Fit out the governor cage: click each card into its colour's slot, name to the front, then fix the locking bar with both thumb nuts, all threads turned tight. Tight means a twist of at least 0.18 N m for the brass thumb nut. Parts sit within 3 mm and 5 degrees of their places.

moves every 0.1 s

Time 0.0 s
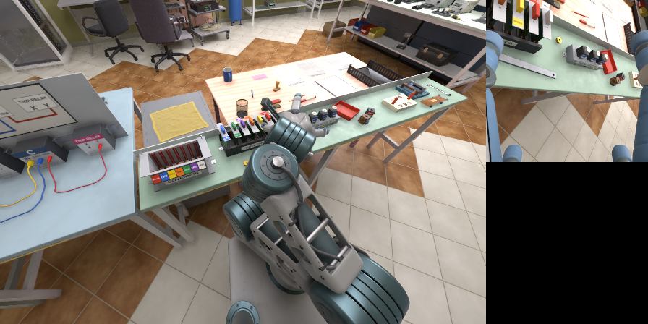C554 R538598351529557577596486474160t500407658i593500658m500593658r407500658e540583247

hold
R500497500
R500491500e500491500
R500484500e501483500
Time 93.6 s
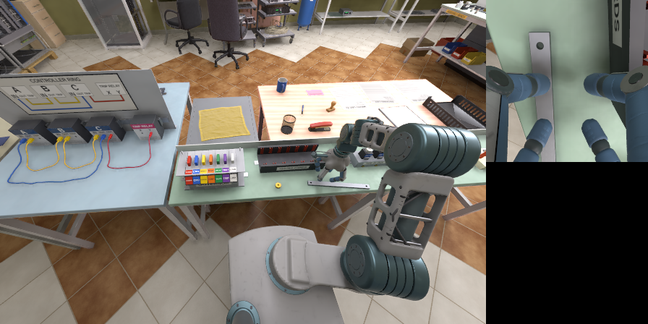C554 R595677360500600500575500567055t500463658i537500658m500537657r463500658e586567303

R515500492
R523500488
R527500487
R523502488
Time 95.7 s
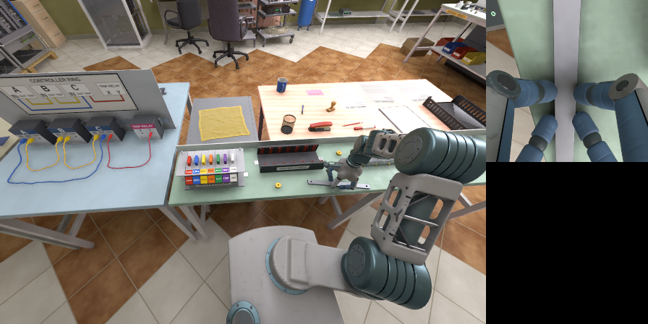C554 R609685353500600500575500567029t500473656i523500657m500522656r472500657e593570303

R500478500t500518492m500474485
R500464500
R500453500e493485478
R500447500
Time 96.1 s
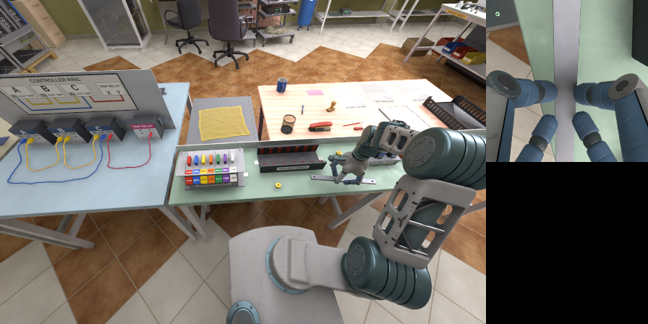C554 R609671353500600500575500567029t500473656i522500657m500522656r472500657e590565296

R499446499
R498451501
R496456501
R490465502
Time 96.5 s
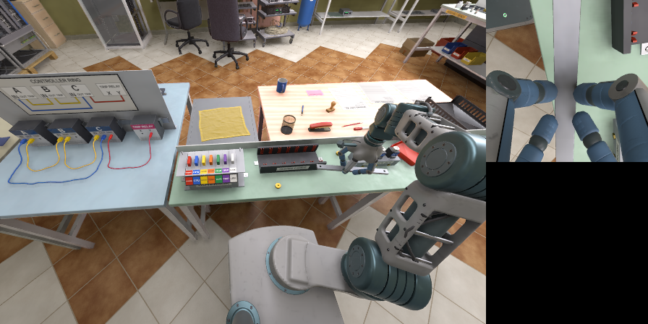C554 R609650353500600500575500567029t500473656i522500657m500522656r472500656e588559288

R480475503
R469486505499499500500
R460493506500498500500
R452498508500498500500
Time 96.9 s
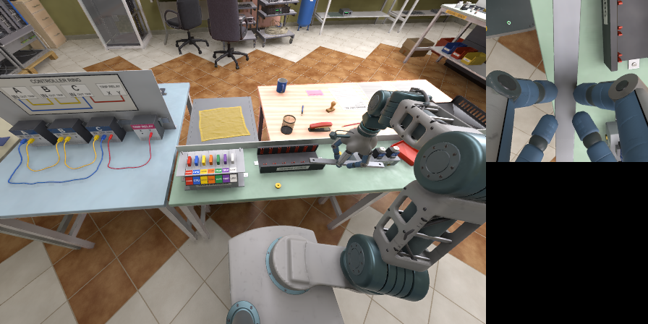C554 R596642354500600500574500568029t500473656i522500657m500522656r472500656e583557286

R448500508500498500500
R446500509500498500500e486501505
R446500508e487502507
R446499508500498501500e487502510
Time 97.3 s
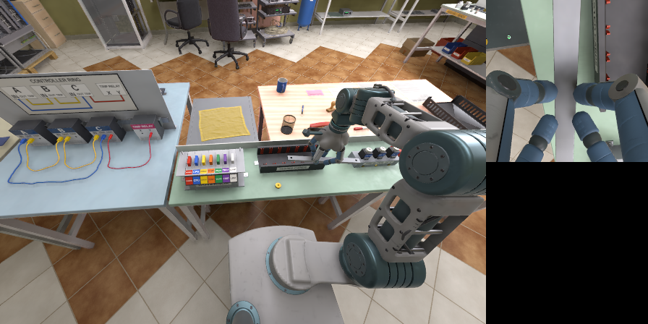C554 R574642358501600500572499569029t500473656i522500657m500522656r472500656e577556289

R446500508
R446500508500498500500
R446500509500498500500
R446500509500498501500
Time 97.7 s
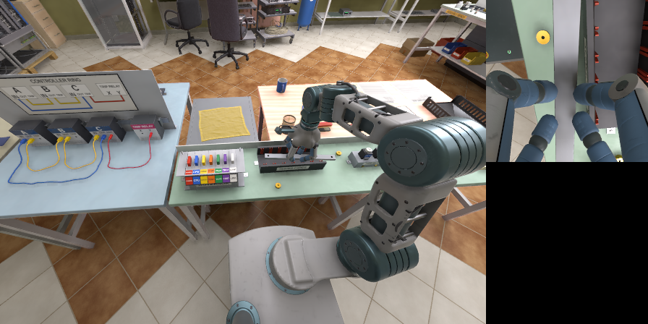C554 R550642361501600500570499571029t500473656i522500657m500522656r472500656e571557295

R446500508500498501500
R446499508
R446499508500498500500
R446500508500498500500e476510520
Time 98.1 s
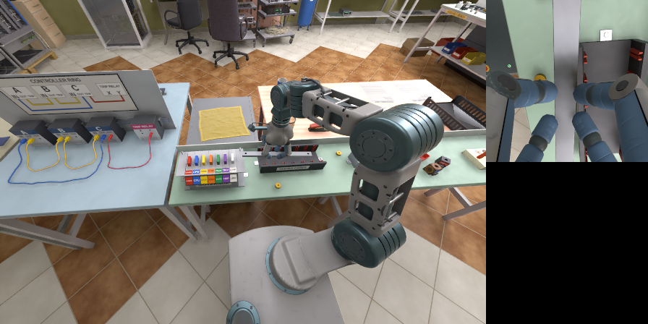C554 R527642364501600500568500573029t500473656i522500657m500522656r472500656e562558304

R446500508500498501500
R446500508500498501500
R447500509500498500500
R447500509501498500500
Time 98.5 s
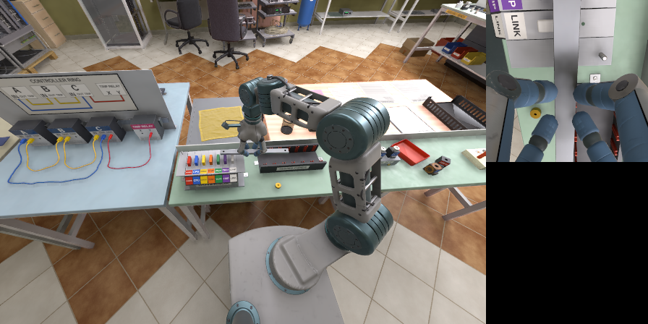C554 R503642367501600499566500575029t500473656i522500657m500522656r472500656e549563314

R446500508
R446500508500498501500
R446500508500498500500
R447500508501498500500e461517519
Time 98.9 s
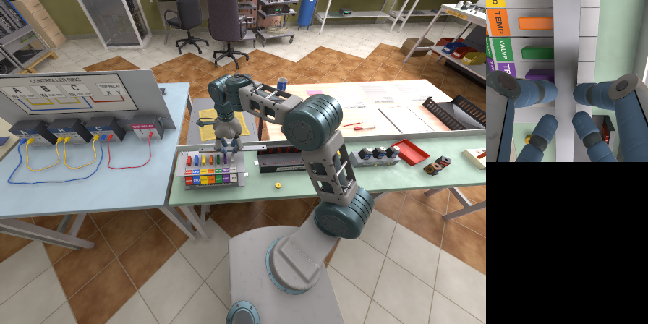C554 R480642370501600499564500577029t500473656i522500657m500522656r472500656e534568323

R449500508
R458500506500499501500
R468501505500499501500
R480504503
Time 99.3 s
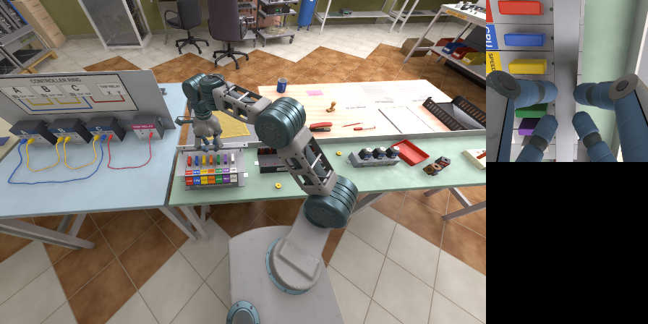C554 R462643372500600499563500578029t500473656i522500657m500522656r472500656e520575330

R490507501
R497506501
R500502501
R500500500
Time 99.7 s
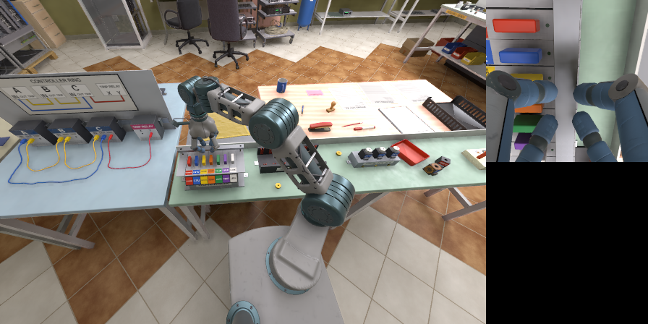C554 R459645373500600500563500578029t500473656i522500657m500522656r472500656e517576331

R500500499500499500500
hold
hold
R500502501
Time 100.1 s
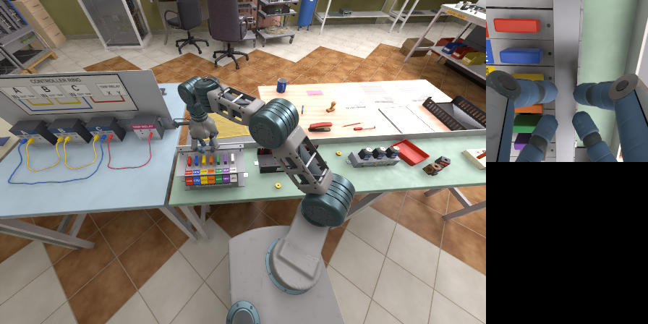C554 R459646373500600500562500578029t500473656i522500657m500522656r472500656e517576331

R499505502
R499507502
R499507501
R500504500i473499485m500473484r528499486
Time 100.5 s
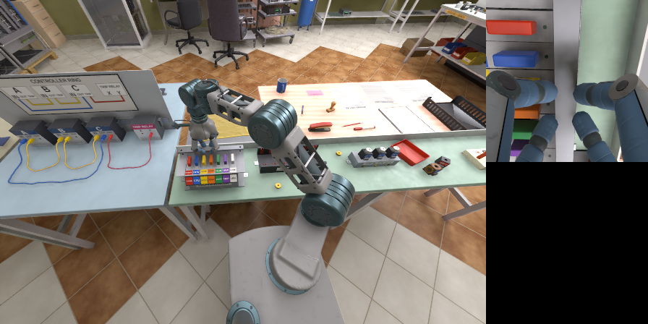C554 R458648373500600500562500578029t500473656i522500657m500522656r472500656e517577331

hold
hold
R499503501497501500500
R500507502494501500500
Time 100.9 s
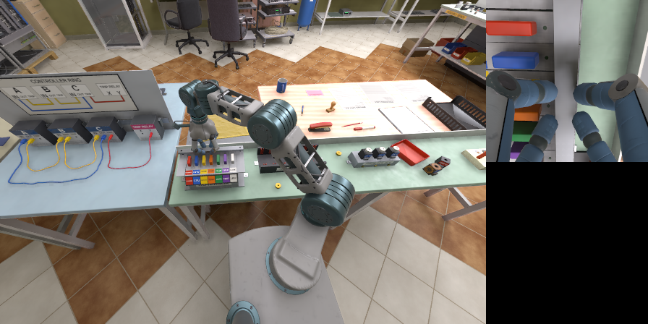C554 R458649374500600498563501578029t500473656i522500657m500522656r472500657e516578333

R500508503492500499500
R501506501493500499500e494503519
R501504500495500500500e498501512
hold
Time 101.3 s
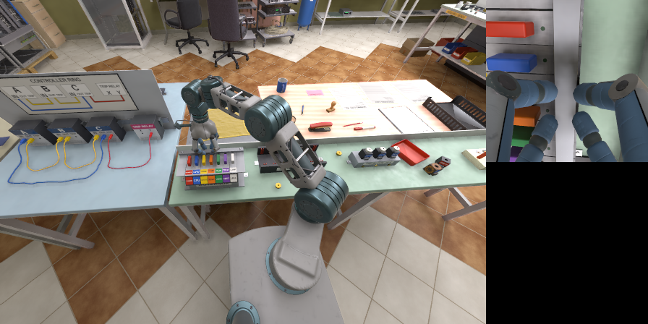C554 R458652374501599489563508577029t500473656i522500657m500522656r472500657e515579339

hold
hold
hold
Re498494499
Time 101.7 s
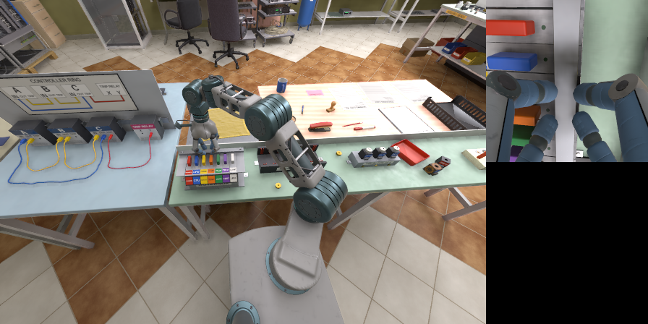C554 R458652374501599488563509577029t500473656i522500657m500522656r472500657e515578340

Re497486496
R499499500e494481495
Re493482495
Re493483495
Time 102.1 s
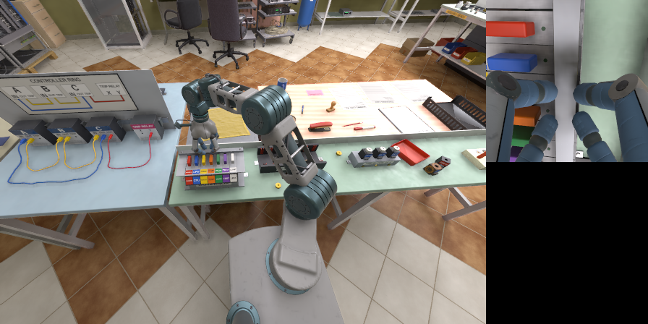C554 R458652374501599488563509577029t500473656i522500657m500522656r472500657e513571338

Re492484494
Re493487495
Ri473499485r528499485
Rt500517492i473499485r528499485
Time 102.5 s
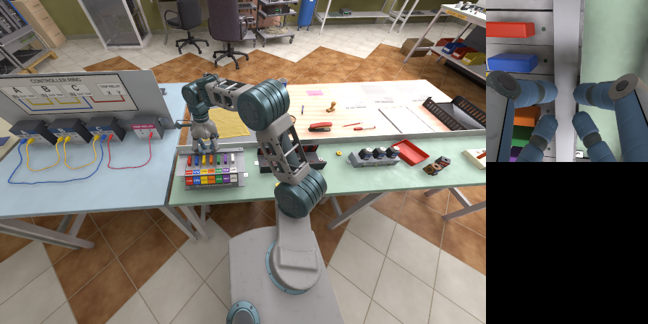C554 R458652374501599488563509577029t500473656i522500657m500522656r472500657e510567337

R501500500i473499485r528499485
Ri473499485r528499485
Ri473499485r528499485
Rt500509497i486499494m500486493r515499494
R500499500t500500501i499500500m500499500r500500501
R500498500t500498500i502500500m500502500r498500500
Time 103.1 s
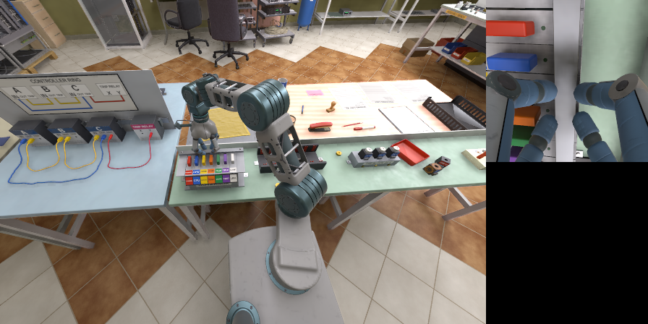C554 R458652374501599488563508577031t500472657i523500657m500522657r471500657e510567336

R500496500t500498499i503500499m500503499r498500499
R500493500m500502499
R500492500
R502489500500499500500t500504499i493500498m500494498r508500498
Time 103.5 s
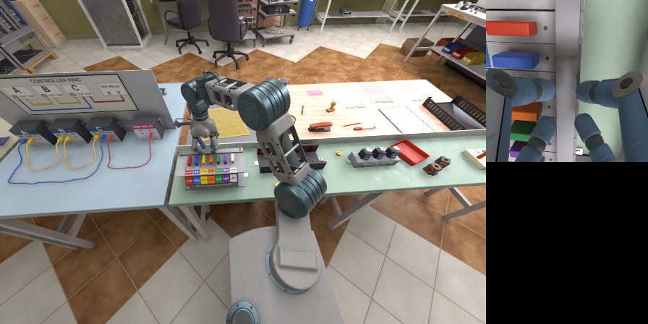C554 R458649374501599489563508577036t500470656i526500656m500525656r469500656e510566336

R504484500500496500500t500511496i482500492m500483493r519500493
R510483501500493500500t500501501i503500501m500503501r502500501
R518487502501490500500t500502500i497500499m500497499r504500499
R531493504501489500500t500495504i512500505m500512505r491500505
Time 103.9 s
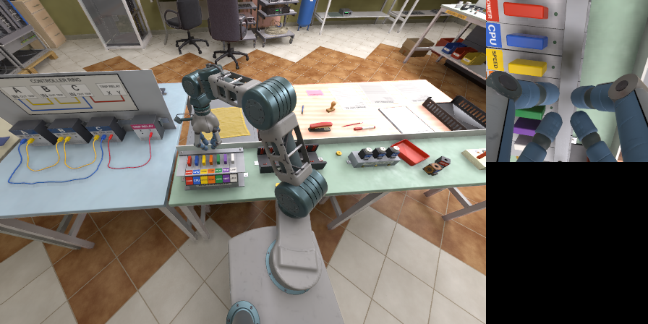C554 R463643374502599489555508583026t500475656i521500655m500520654r478500655e514564335

R545497506501488500500t500497502i507500503r494500503
R555500508500488500500
R561500508500488500500
R563500508501488500500
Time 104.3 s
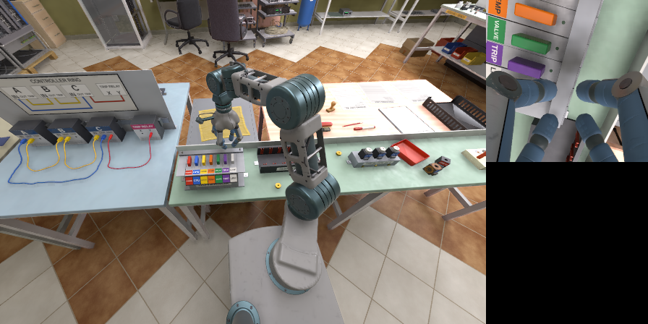C554 R485643378503600491539507592036t500472658i527500657m500527657r473500658e529561331

R564499508502488500500
R564499508501489500500
R563500509501489500500
R563500509501488500500
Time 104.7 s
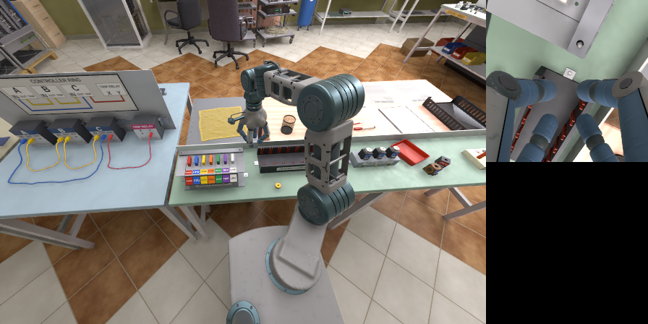C554 R512643382503600493523506597036t500472658i527500657m500528658r472500658e544558326

R564499508501488500500
R564500508501488500500e529501492
R564500508501488500500e528503494
R564500509501488500500
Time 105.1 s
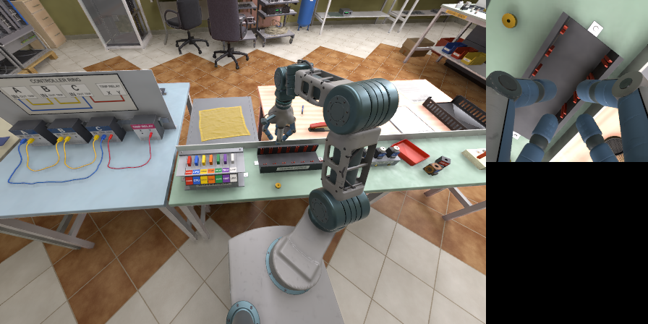C554 R539642386503600495505504600036t500472658i527500657m500528658r472500658e557558323

R563500509501488500500
R563500509501488500500
R564499508501488500500
R564499508501488500500
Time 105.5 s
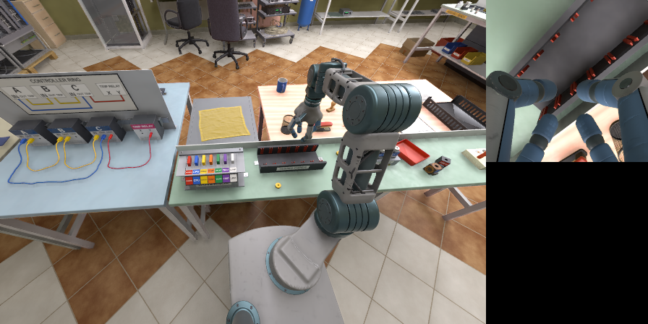C554 R567642391503600497487503599036t500472658i527500657m500528658r472500658e567559323

R563500509501488500500
R563500509501488500500
R563500509501488501500
R563500508501488501500
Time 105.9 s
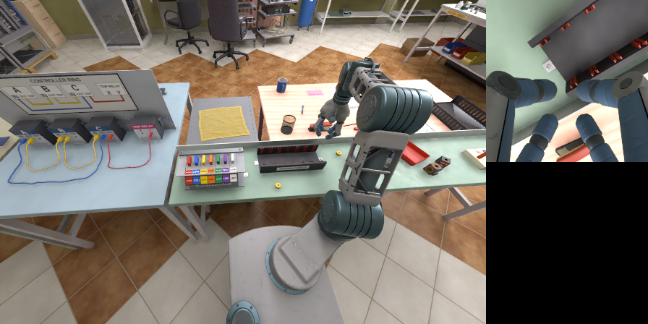C554 R594642395501600498470502595036t500472658i527500657m500528658r472500658e578563327

R564500508501488500500e531520513
R559502508501488500500
R551505507501488500500
R539512506501488500500
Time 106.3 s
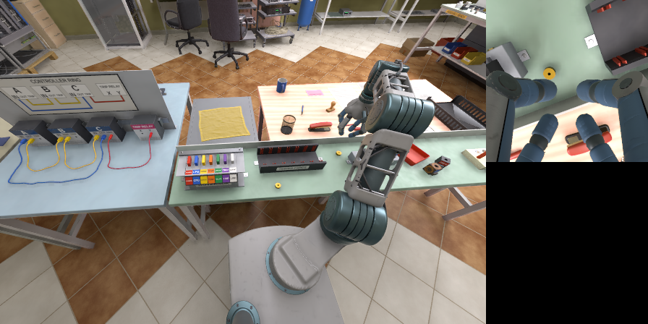C554 R619643399500600499453501588036t500472658i527500657m500528658r472500658e590572333

R529521505501489500500
R519531503501491500500
R509541502
R502547501
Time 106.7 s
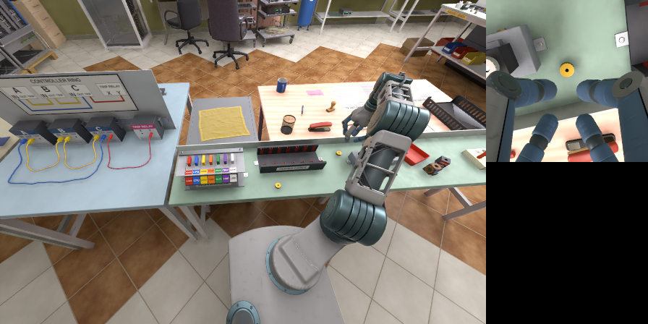C554 R628656400499600500442500582036t500472658i527500657m500528658r472500658e596579337

R500548500
R500543500
R500533500
R500520500
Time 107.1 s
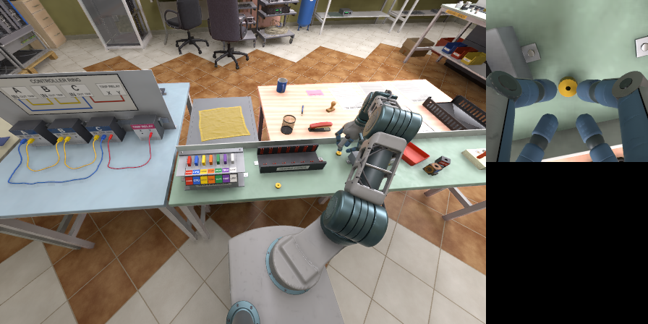C554 R629674400500600500442500582036t500472658i527500657m500528658r472500658e598585339

R500508500
hold
hold
hold
hold
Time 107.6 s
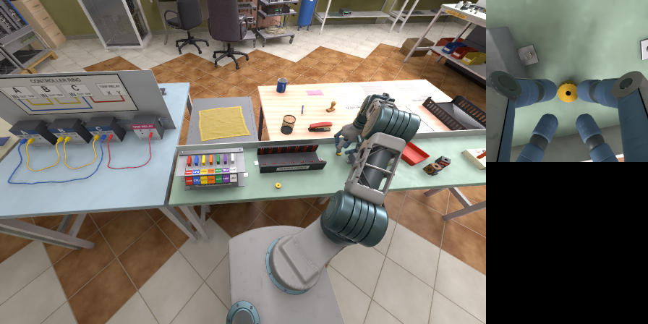C554 R629676400500600500442500582036t500472658i527500657m500528658r472500658e598585340

R499506500
R498512500
R498514500
R499513500t500505500i495500500m500495500r505500500
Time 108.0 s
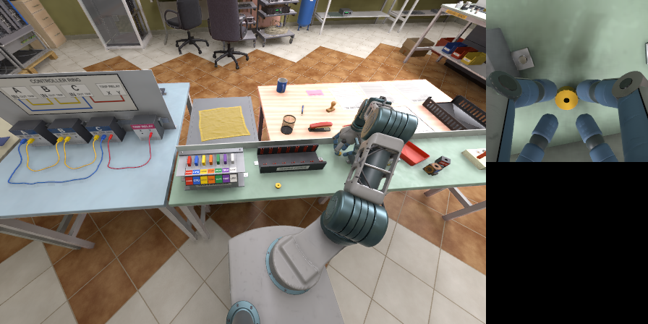C554 R628681400500600500442500582036t500472658i527500657m500528658r472500658e598587341

R500513500e503509501
R500512500t500505500i495500500m500495500r505500500
R500507500t500505500i495500500m500495500r505500500
Rt500505500i495500500m500495500r505500500
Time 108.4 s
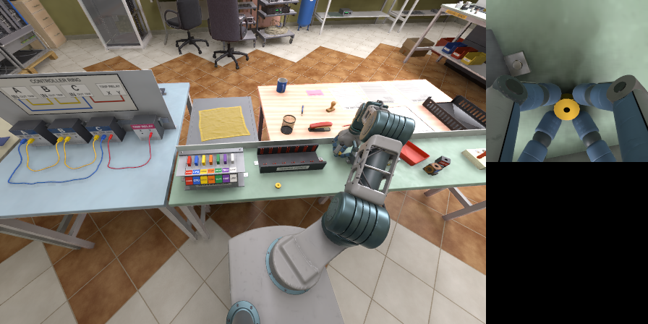C554 R628685400500600500443500582024t500479658i521500658m500522658r478500658e599590341

Rt500505500i495500500m500494500r506500500
Rt500504498i494500497m500494497r506500497
Rt500510494i484500491m500484491r516500491
Rt500516490i475500485m500475485r525500485
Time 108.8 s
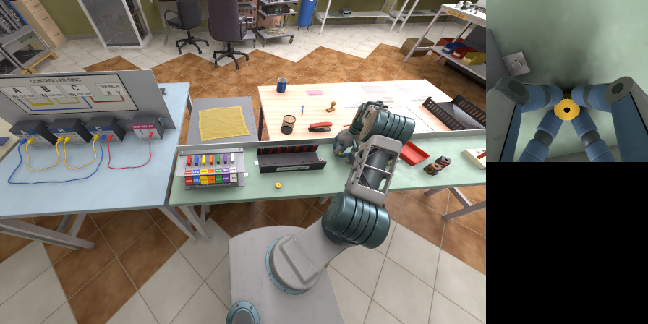C554 R628685400500600500442500582020t500481657i519500657m500520657r480500657e599590341

Rt500517490i474500484m500474484r526500484
Rt500516491i475500485
hold
hold
R500489500
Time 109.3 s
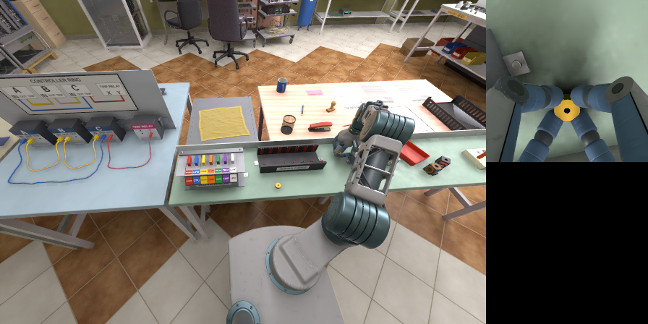C554 R628685400500600500442500582019t500481656i519500657m500519657r481500657e599590341

R500476500
R500462500
R500453500499498500500
R500447500499488500500
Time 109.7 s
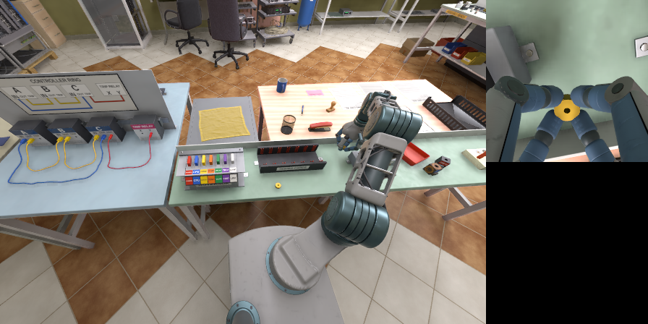C554 R628670400500600500442500581019t500481656i519500657m500519657r481500657e597583339

R499446500500477500500
R500448499500472500500
R499453499499471500500
R493463499499471500500
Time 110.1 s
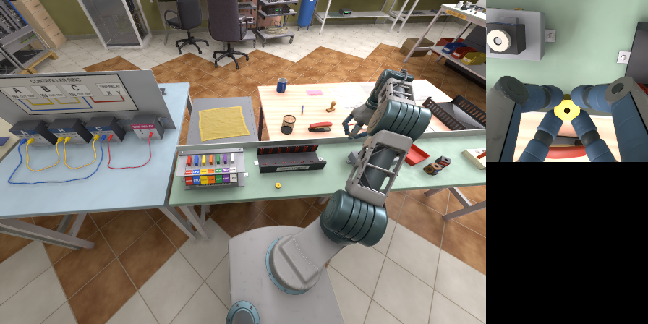C554 R628648400500600500416500554019t500481656i519500657m500519657r481500657e595577336

R485474499500471500500e494493494
R475485496500471500500
R466493494500471500500
R455498494500471500500
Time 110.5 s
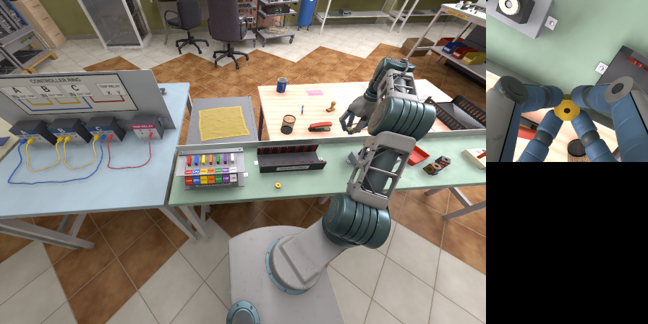C554 R618640398500600500401500513019t500481656i519500657m500519657r481500657e591572331

R448500492499471500500
R445500491499471500500
R445500491500471500500
R445499492500471501500
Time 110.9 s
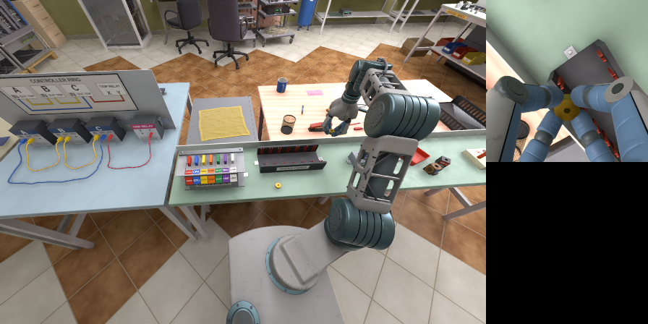C554 R595641394501600500405501470019t500481656i519500657m500519657r481500657e581565324

R445499492499471501500t500515492
R445500492499471500500e483496489
R445500491500471500500e483496492
R446500491500472501500
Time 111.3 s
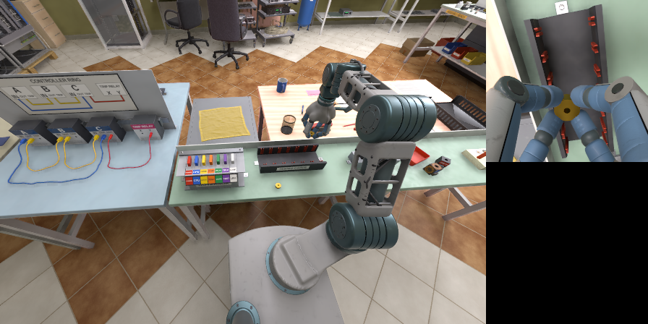C554 R572641390501600500427501432019t500481656i519500657m500519657r481500657e573562319

R445500492500472501500
R445500492499471500500
R445499491500471500500
R445500492500471501500
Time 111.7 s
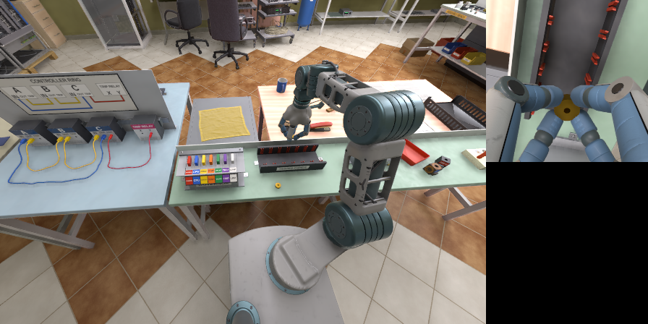C554 R548641386501600500462501408019t500481656i519500657m500519657r481500657e565560318

R445500491499471501500
R446500491499471500500
R445500492500471500500
R445500492500471501500
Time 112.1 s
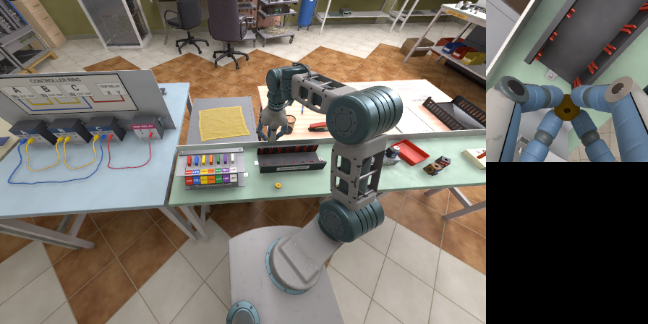C554 R524641382501600500505500400019t500481656i519500657m500519657r481500657e556559319

R446500492500473501500e478505507
R447500492500478500500e477507506
R451499492500484500500
R461500493500491500500
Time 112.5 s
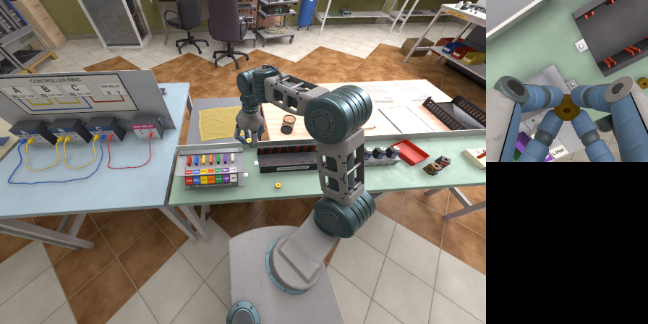C554 R502640378501600500537500407019t500481656i519500657m500519657r481500657e545562322

R473500496
R487499498500500501500
hold
hold
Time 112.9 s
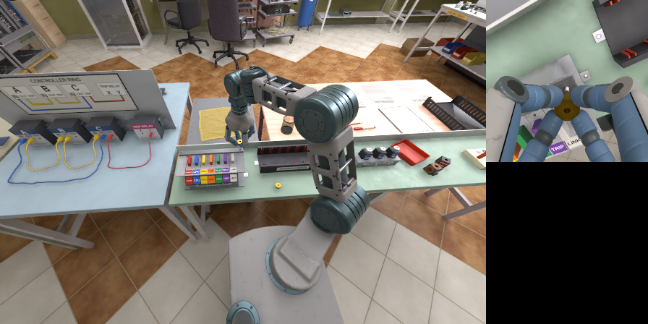C554 R495640377500600500540500408019t500481656i519500657m500519657r481500657e541562323

Rt500514493m500474484
R500501500
R500506499
R500511499
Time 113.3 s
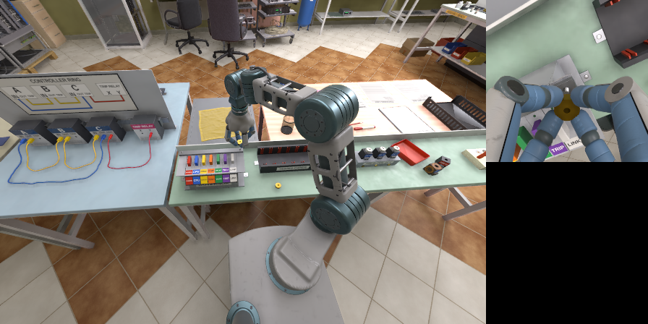C554 R495642377500600500540500408019t500481656i519500657m500519657r481500657e541562323

R500513499
R500512500
R500509500
R500506500
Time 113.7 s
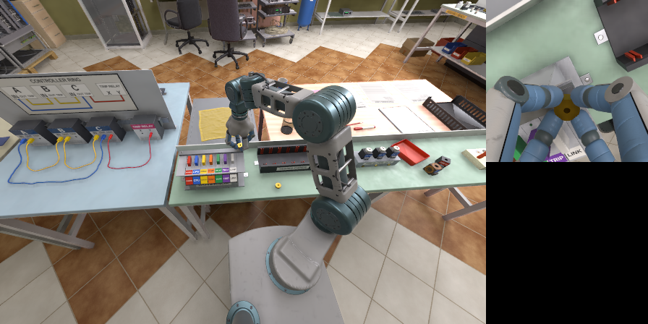C554 R495647376500600500540500408019t500481656i519500657m500519657r481500657e541563324

R499504500
R499503499
R500502499
R500502499
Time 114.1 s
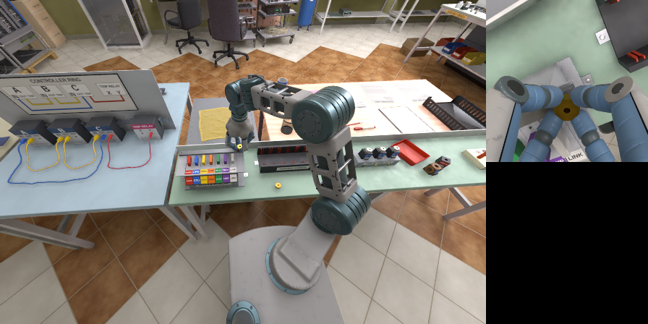C554 R494648376500600500540500408019t500481656i519500657m500519657r481500657e541564324

R500503500
R500504501
R500503500
R500502500
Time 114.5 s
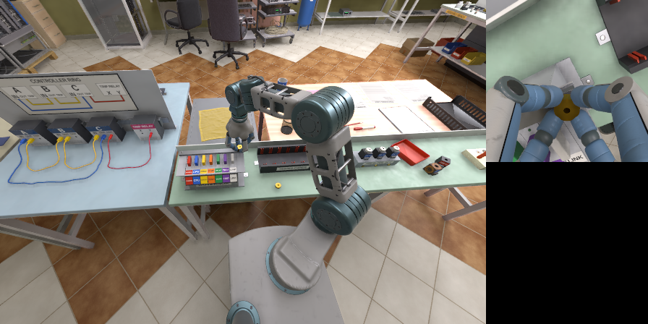C554 R494649376500600500540500408019t500481656i519500657m500519657r481500657e540564325

hold
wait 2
Re497494502
Re495488502
Re494487501
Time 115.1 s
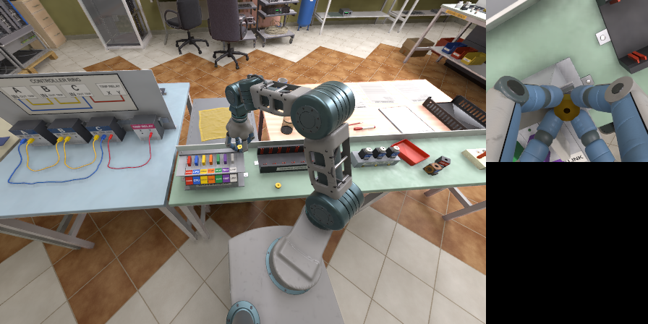C554 R494649376500600500540500408019t500481656i519500657m500519657r481500657e540561325

hold
Re493491500
Re491490499
Re490491497
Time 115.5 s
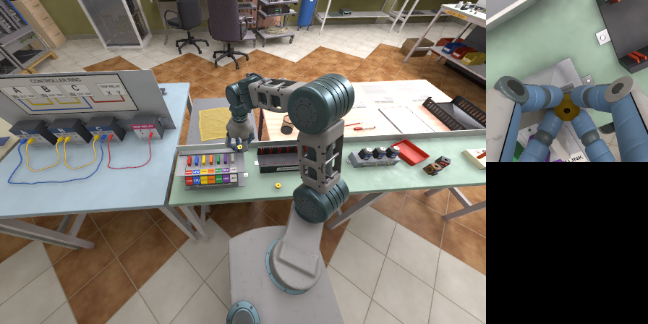C554 R495649376500600500540500408019t500481656i519500657m500519657r481500657e537557325

Re490493497
hold
hold
hold
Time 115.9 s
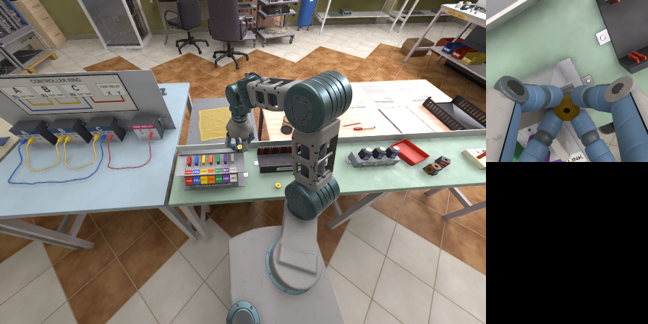C554 R494649376500600500540500408019t500481656i519500657m500519657r481500657e534556324

R500502500500523500500
R500502500500546500500
R500502500500556500500
R500502500500557500500
